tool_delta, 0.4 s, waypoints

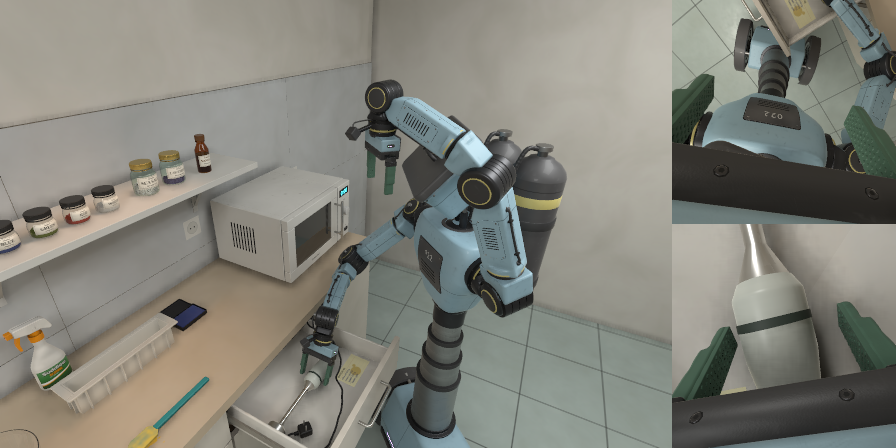R -72 1059 905, -21 91 -37, -86 1 51, 85. L 111 352 909, 0 100 0, -27 0 96, 110. Camera 1777, 0 46 89, 100 0 0

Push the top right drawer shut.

R501500488 L500500500
